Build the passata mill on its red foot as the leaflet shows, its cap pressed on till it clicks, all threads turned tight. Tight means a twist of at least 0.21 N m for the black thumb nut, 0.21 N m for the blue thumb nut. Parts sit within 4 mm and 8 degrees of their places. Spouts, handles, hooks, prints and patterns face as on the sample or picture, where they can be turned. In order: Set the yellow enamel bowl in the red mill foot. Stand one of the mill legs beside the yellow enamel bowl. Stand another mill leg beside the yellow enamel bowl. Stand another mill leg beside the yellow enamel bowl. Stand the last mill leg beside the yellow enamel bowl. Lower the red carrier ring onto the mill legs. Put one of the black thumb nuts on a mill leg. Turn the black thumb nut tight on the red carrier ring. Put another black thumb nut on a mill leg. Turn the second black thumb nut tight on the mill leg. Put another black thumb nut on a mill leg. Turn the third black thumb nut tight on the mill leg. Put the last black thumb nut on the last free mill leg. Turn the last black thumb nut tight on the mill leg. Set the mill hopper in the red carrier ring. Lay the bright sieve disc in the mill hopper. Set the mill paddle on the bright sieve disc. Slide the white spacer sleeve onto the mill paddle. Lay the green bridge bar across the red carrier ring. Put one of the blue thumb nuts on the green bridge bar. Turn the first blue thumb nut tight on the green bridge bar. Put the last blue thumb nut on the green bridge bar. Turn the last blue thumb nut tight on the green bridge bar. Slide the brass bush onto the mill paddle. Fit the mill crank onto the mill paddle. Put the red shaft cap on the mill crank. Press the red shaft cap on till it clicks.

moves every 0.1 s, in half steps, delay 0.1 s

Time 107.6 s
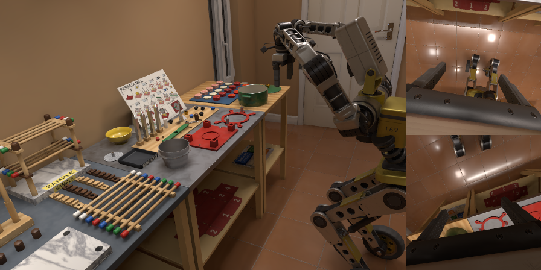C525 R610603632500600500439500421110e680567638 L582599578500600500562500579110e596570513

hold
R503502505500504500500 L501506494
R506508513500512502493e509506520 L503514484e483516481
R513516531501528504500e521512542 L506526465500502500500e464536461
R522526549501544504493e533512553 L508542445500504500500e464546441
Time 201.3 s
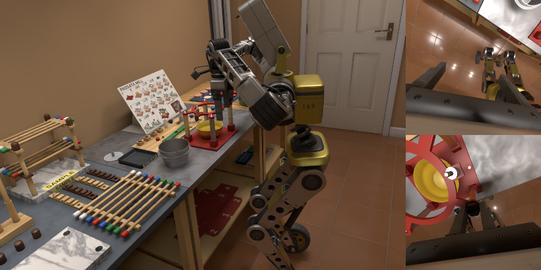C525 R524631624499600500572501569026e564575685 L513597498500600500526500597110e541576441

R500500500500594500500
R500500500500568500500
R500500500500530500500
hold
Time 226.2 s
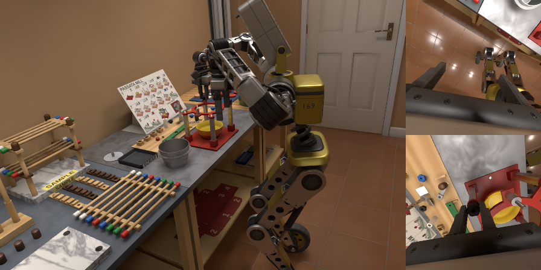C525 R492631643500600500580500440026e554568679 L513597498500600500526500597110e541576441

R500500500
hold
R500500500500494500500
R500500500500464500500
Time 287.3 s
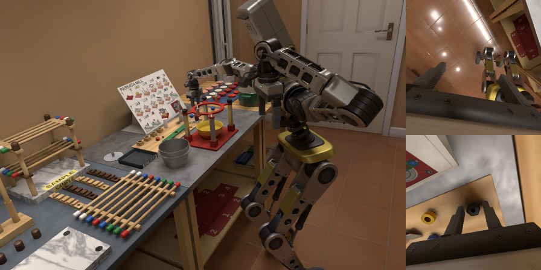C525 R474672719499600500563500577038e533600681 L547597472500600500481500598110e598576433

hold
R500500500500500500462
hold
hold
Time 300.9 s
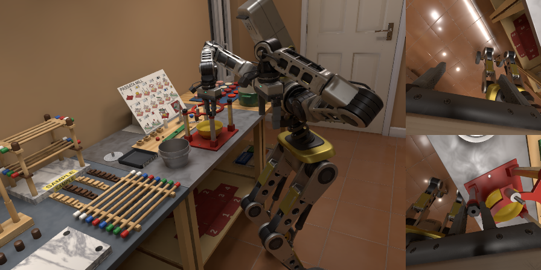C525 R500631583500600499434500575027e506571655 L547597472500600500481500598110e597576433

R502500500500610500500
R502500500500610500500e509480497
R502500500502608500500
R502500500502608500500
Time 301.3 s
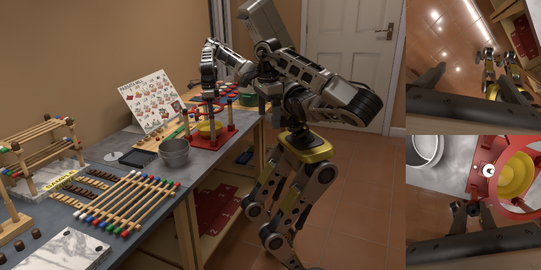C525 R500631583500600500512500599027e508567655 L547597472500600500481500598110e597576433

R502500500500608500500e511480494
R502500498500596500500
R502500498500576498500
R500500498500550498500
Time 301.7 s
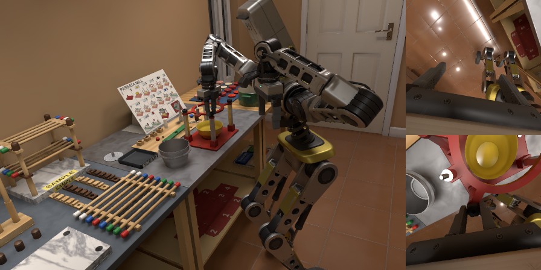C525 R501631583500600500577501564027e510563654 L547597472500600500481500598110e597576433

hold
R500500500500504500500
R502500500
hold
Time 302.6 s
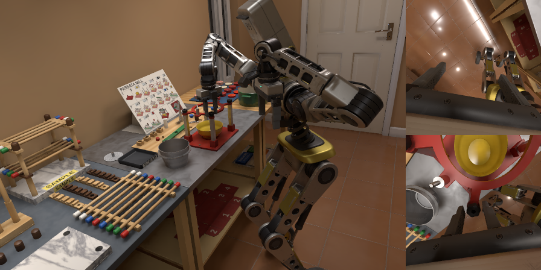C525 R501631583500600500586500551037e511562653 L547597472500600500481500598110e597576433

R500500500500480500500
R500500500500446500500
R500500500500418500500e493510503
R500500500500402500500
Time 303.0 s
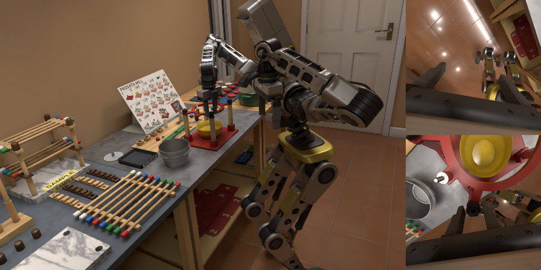C525 R501631583500600500574500567036e510563654 L547597472500600500481500598110e597576433

R500500500500394500500
R500502500500390500500
R500500500500390500500e493516503
R500500500500392500500
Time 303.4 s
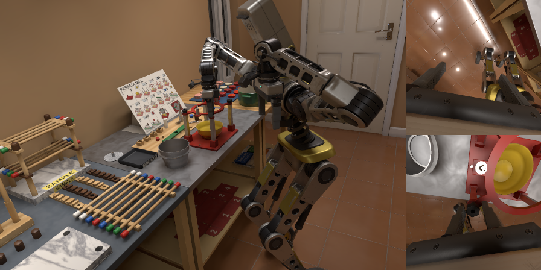C525 R501631583500600500515500599036e508567655 L547597472500600500481500598110e598576433

R500500498500392500500
R500500500500392500500e494512501
R500500500500392500500
R500500500500390500500
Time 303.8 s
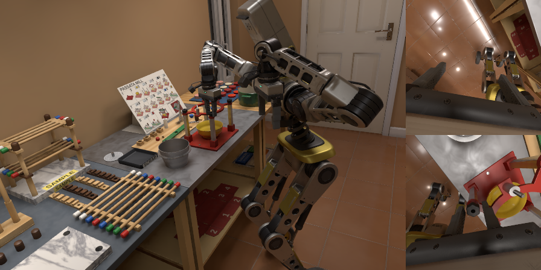C525 R501631583500600500429500571036e506570655 L547597472500600500481500598110e598576433

R500500500500390498500e494514501
R500500500500392498500
R500500500500392500500
R500500500500392500500e496510501
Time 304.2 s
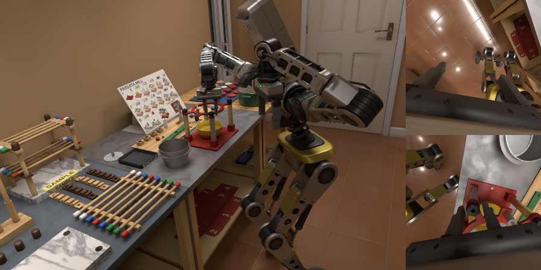C525 R501631583500600500400500505036e505574655 L547597472500600500481500598110e597576433

R500500500500392500500
R500500500500390500500
R500502502500390498500e496512501
R500500500500392498500
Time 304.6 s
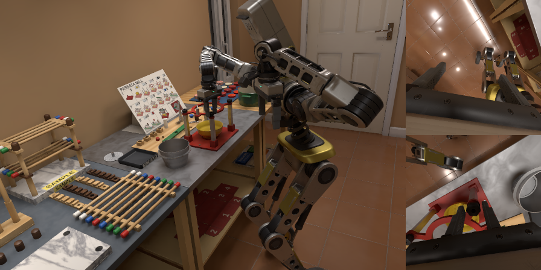C525 R501631583500600500437500423036e503577655 L547597472500600500481500598110e598576433

R500500500500392500500
R500500500500392500500e496512501
R500500500500392500500
R500500500500390500500e496510499
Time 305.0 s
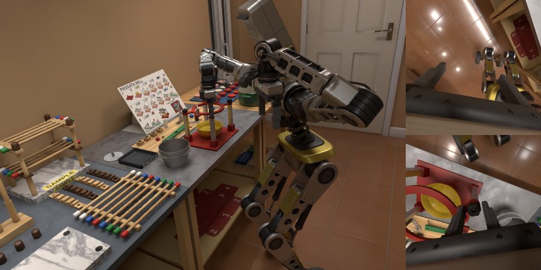C525 R501631583500600500504500400036e502579655 L547597472500600500481500598110e597576433

R500502500500396500500
R500500500500406500500
R500500500500432498500
R500500500500470498500
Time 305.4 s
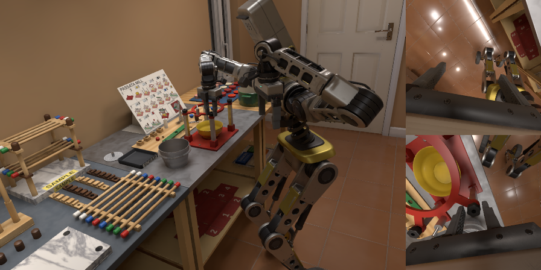C525 R501632583500600500575500433036e501582655 L547597472500600500481500598110e597576433

R500500500500494500500
hold
hold
R500500500500500500476
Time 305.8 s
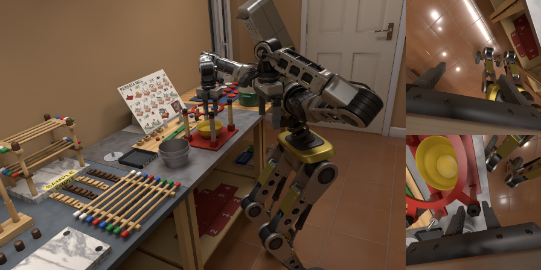C525 R501631583500600500587500451036e501583655 L547597472500600500481500598110e597576433

hold
hold
hold
R500500500500520500500e504490501
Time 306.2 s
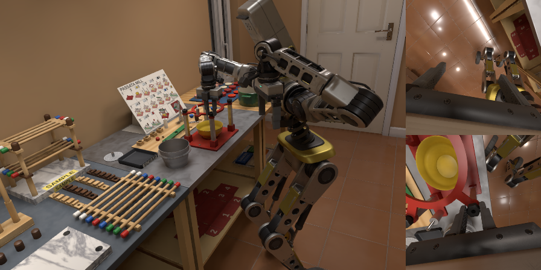C525 R501631583500600500587500451026e501583655 L547597472500600500481500598110e597576433

R500500500500552500500
R500500500500580500500
R500500500500598500500
R500500500500606500500e506486501
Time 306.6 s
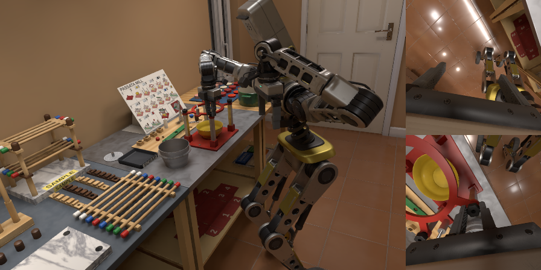C525 R501631583500600500557500418026e502581655 L547597472500600500481500598110e597576433

R500500500500608500500
R500500500502610500500
R500500500502610500500e504484499
R500500502500608500500
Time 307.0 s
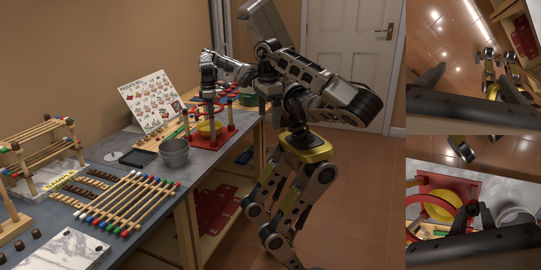C525 R501632583501600500478500403026e503579655 L547597472500600500481500598110e597576433

R500500502502608500500
R500500500502610500500e504482499
R500500500502610500500
R502500502502608500500
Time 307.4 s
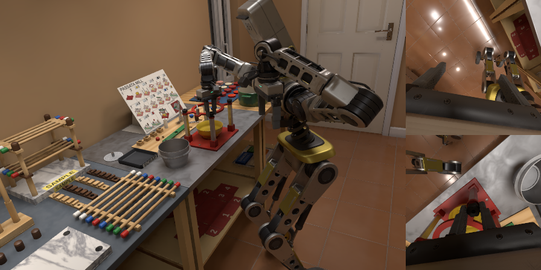C525 R501632583500600500413500451026e504576655 L547597472500600500481500598110e597576433

R502500502500608500500e507488497
R500500500500610500500
R500500500500610498500e507484497
R500500500500608500500
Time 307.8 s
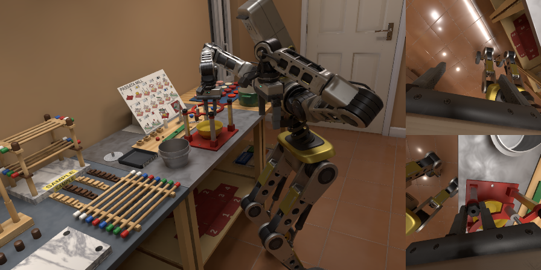C525 R501632583500600500405500532026e505573655 L547597472500600500481500598110e597576433

R502500500502608500500
R500500500500610500500e507484497
R500500500500610500500
R500500500500608500500e509480496
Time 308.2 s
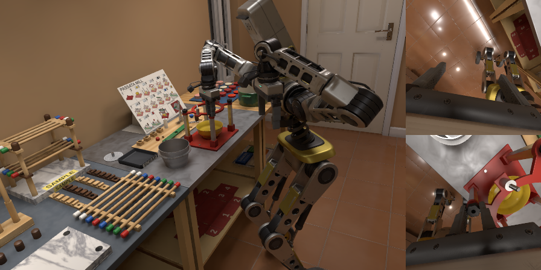C525 R501632583500600500460500592026e507570655 L547597472500600500481500598110e597576433

R500500500500608500500
R502500500502608500500
R502500500500610500500e509480494
R500500500500604500500
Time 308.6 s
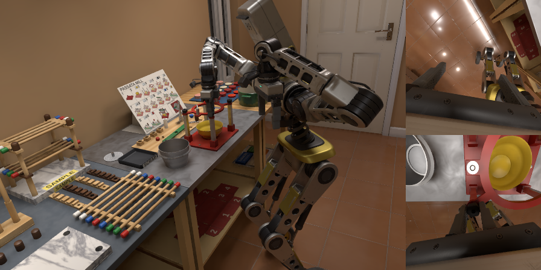C525 R501632583500600500540500592026e509566654 L547597472500600500481500598110e597576433

R500500500500592500500
R500500500500566500500
R500500500500530500500
hold
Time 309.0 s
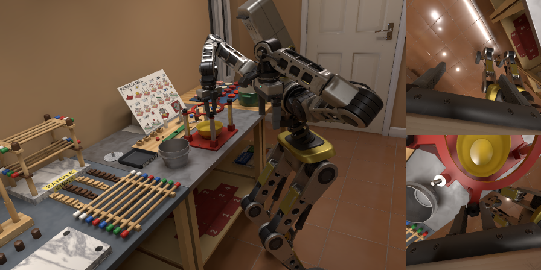C525 R501632583500600500584501554026e510562654 L547597472500600500481500598110e598576433

hold
R500500500500500500510
hold
hold
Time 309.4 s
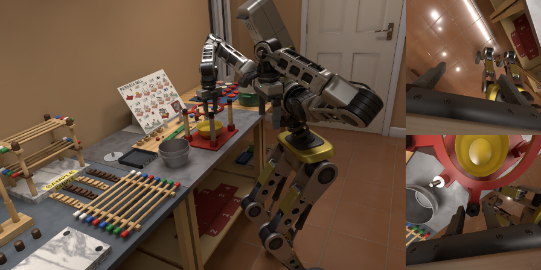C525 R501632583500600500585501553036e510562654 L547597472500600500481500598110e598576433

hold
R500500500500494500500
R500500500500464500500
R500500500500430500500e496508499
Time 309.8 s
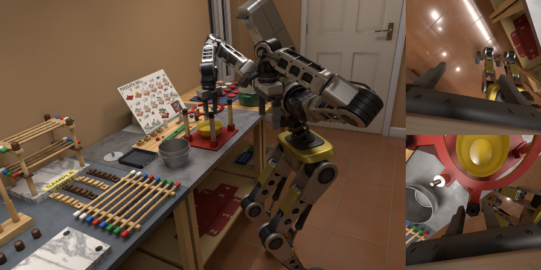C525 R501632583500600500582501557036e510562654 L547597472500600500481500598110e598576433

R500500500500408500500
R500500500500396500500
R500500500500392500500
R500500500500392500500e492514501
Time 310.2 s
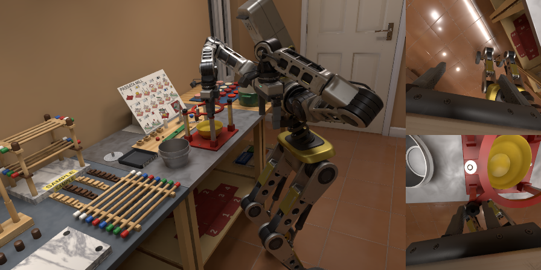C525 R501632583500600500524500597036e509566654 L547597472500600500481500598110e598576433

R500500500500390500500
R500500500500390500500
R500500500500392500500e494514501
R500500500500392500500
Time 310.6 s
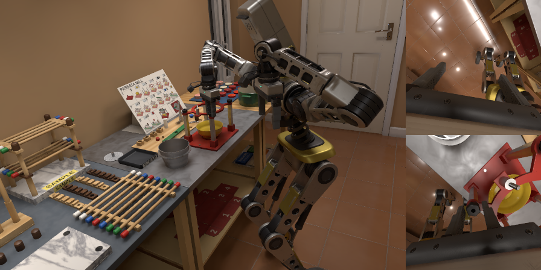C525 R501632583500600500444500583036e507570655 L547597472500600500481500598110e598576433

R500500500500392500500
R500502500500392500500e494512501
R500500500500390500500
R500500500500390500500
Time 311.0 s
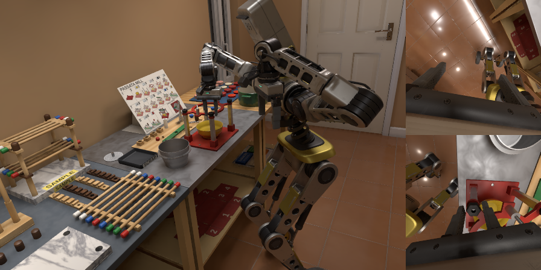C525 R501632583500600500401500514036e505573655 L547597472500600500481500598110e597576433

R500500500500392498500e495512503
R500500500500392498500
R500500500500390500500
R500500500500390500500e496512501
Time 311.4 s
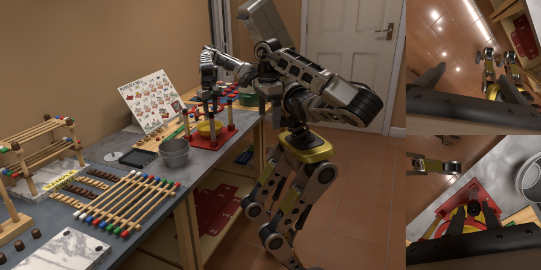C525 R501632583500600500417501445036e504576655 L547597472500600500481500598110e597576433

R500500500498392500500
R500500500500392500500
R500500500500392500500e496508499
R500500500500392500500
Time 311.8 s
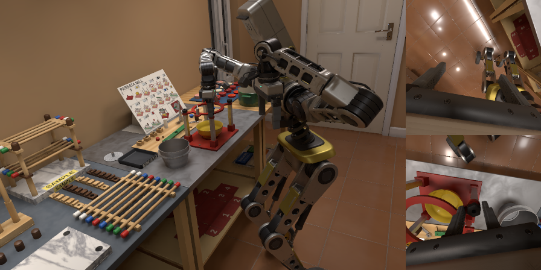C525 R501632583500600500496500400036e503579655 L547597472500600500481500598110e597576433

R500500500500392500500
R500502500500392500500e496510499
R500500500500400500500
R500500500500416500500
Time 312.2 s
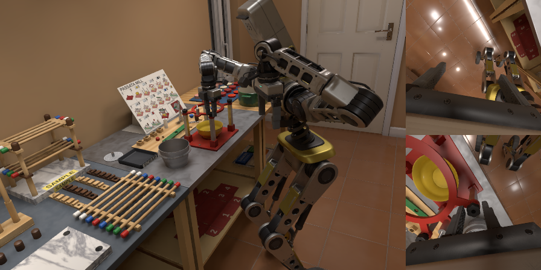C525 R501632583500600500570500429036e502581655 L547597472500600500481500598110e598576433

R500500500500452500500
R500500500500484500500
hold
hold
